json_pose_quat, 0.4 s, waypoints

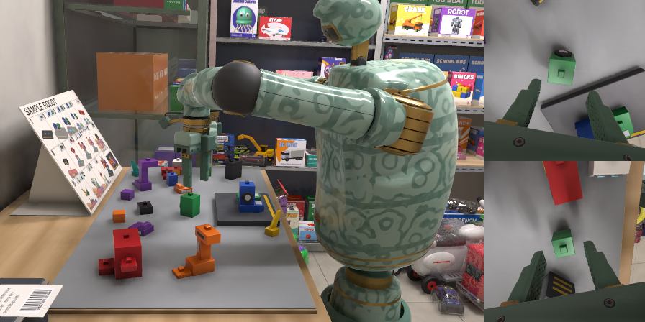R 446 -337 72, 0 0 -100, 12 -99 0, 47. L 468 8 104, -1 0 -100, -58 -82 0, 56. Base. Camera 436 1020 416, -7 -97 -25, -100 6 5
{"right": {"position": [0.446, -0.337, 0.072], "rotation": [0.002, 0.998, 0.062, 0.000], "gripper": 0.047}, "left": {"position": [0.468, 0.008, 0.104], "rotation": [0.000, -0.953, 0.303, 0.006], "gripper": 0.056}, "base": [0.000, 0.000, 0.000]}

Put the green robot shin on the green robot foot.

{"right": {"position": [0.446, -0.337, 0.073], "rotation": [0.002, 0.998, 0.068, -0.001]}, "left": {"position": [0.481, 0.007, 0.089], "rotation": [0.001, -0.966, 0.260, -0.001]}}
